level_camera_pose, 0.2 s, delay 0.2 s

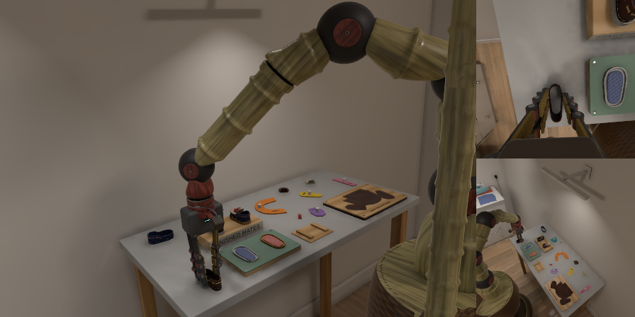R -111 531 797, 0 100 0, 83 0 55, 30. Base. Camera 559, -2 29 96, 100 7 0
R472633449500600500583500555030 B500500500

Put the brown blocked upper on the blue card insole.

R476621453492600502583505556029
